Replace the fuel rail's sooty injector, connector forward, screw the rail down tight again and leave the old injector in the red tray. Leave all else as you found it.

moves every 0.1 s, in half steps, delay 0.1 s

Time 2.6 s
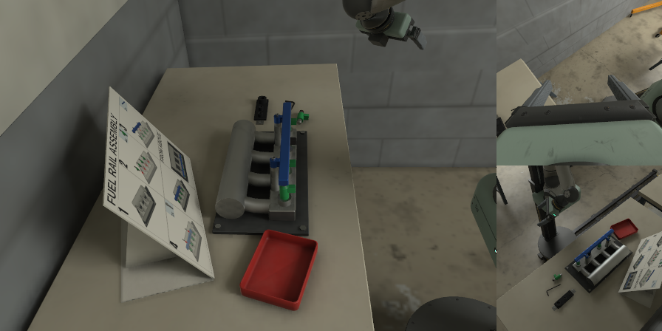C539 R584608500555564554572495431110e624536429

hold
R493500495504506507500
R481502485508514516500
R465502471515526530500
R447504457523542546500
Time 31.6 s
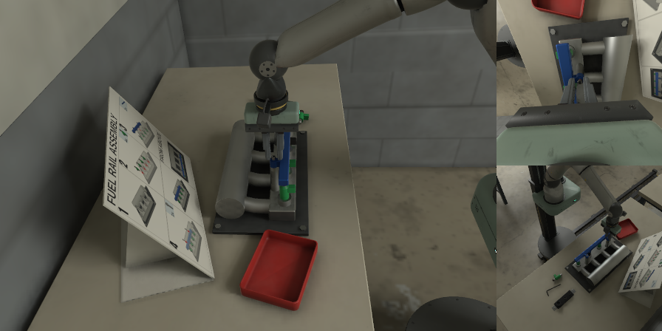C539 R503646441500600500402500521016e586553431

R501500502500616500500
R500500500500608500484
R500500500500566500500
R500500500500522500500
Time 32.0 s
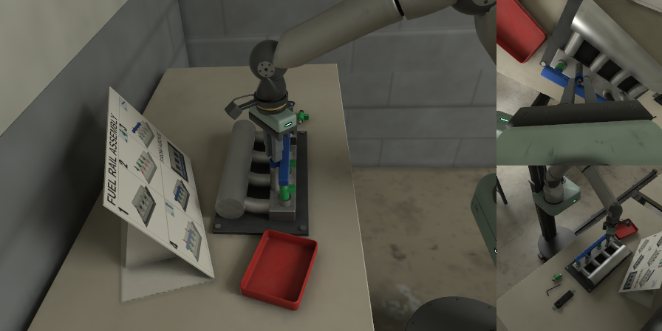C539 R503646441500600500453500588014e585552424

hold
hold
hold
R500500500500450500500e505498518
R500500500500400500500
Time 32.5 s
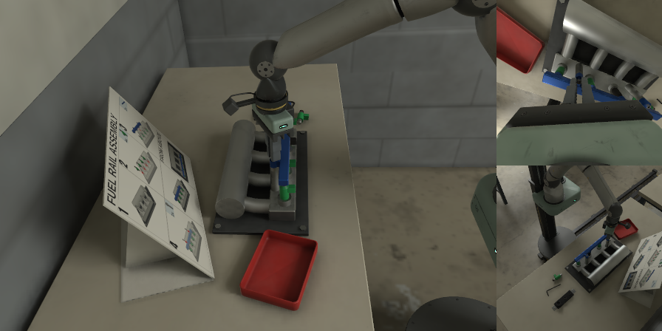C539 R503646441500600500462500593009e585553424

R502500499500384500500
R502500499500384500500
R502500499499386498500
R502500499499386498500
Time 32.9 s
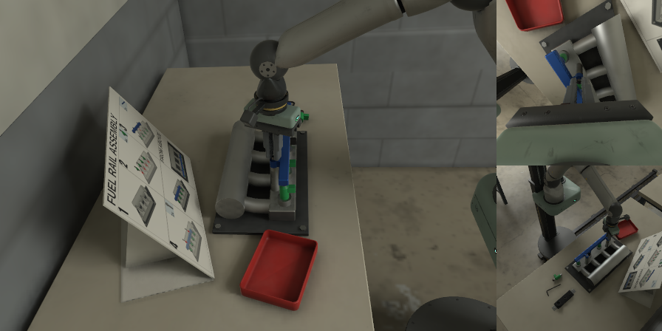C539 R503646441499600501406499535009e586552430

R502500499499384498500e503504532
R504500498499384498500
R504500498499384498500
R504500498502384499500
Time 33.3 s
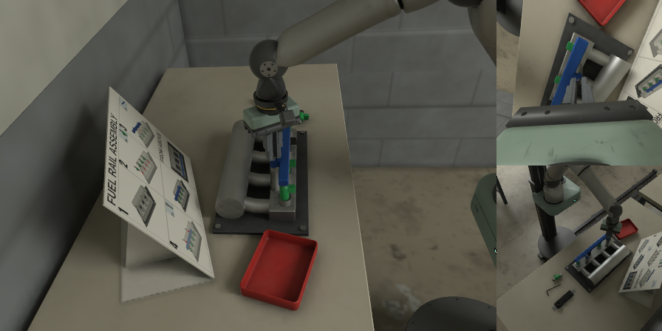C539 R503645441499600500414500449009e587553436

R504500498501384497500
R503502501499386498500e502508535
R502502499499386498500
R502502499500384500500
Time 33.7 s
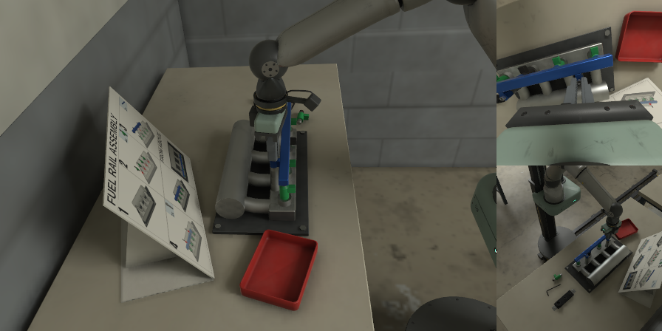C539 R503645441500600500485500401008e587554442

R502502499500384500500
R502502499502386499500
R502502499501384497500e501516538
R502502499499384498500
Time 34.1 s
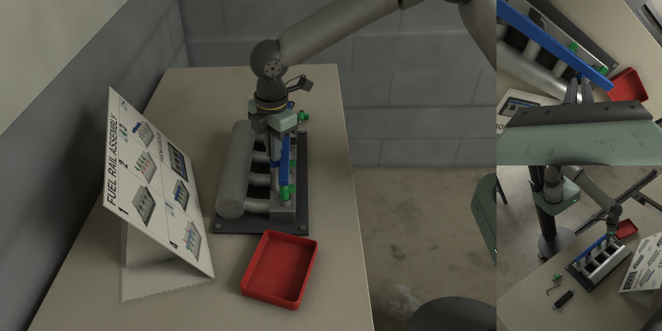C539 R503645441499600500567501426008e588556448

R502502499499384498500
R502502499500384500500
R502502499500386500500
R502502499500386500500e499524538
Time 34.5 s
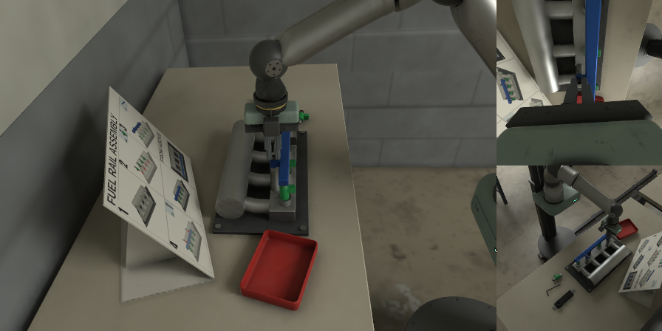C539 R503645441500600500600500507008e588560456

R502502499499384498500
R502502499499384498500
R502502499500384500500
R503502501500392500500
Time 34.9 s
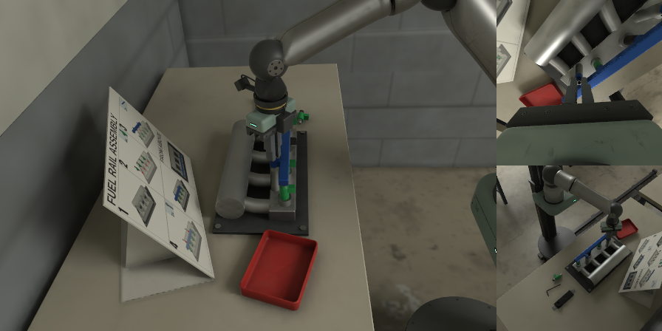C539 R503645441500600500558500581008e588565464

R502502499500434500500
hold
R502502499499498498500
hold
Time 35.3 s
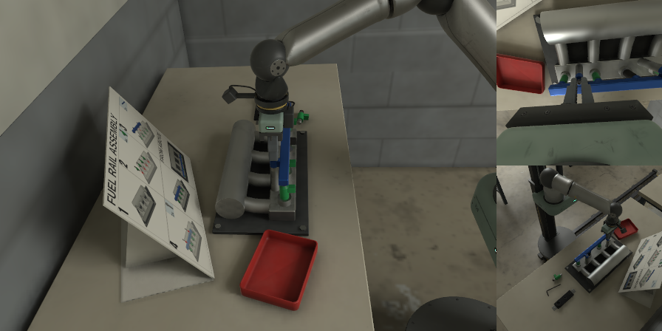C539 R503645441499600500510500600008e588568468

hold
R502502499502500499510
hold
hold
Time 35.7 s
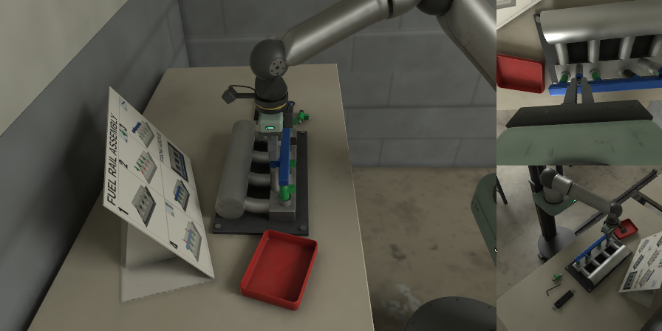C539 R503645441500600500509500600012e587568468

hold
hold
hold
R501492502500508500500
R501482502500520500500
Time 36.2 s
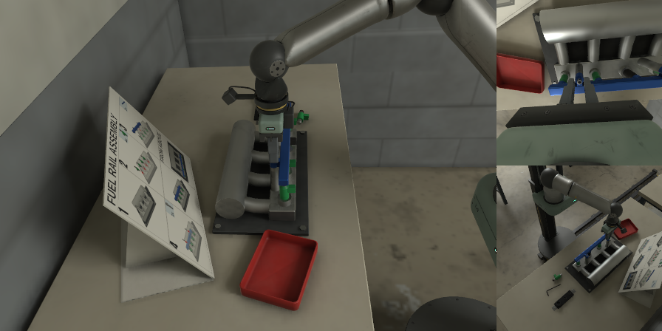C539 R503645441500600500510500599018e587568468

R500474504500542500500e507488492
R500470509500566500500
R502470513500584500500
R503472514500596500500
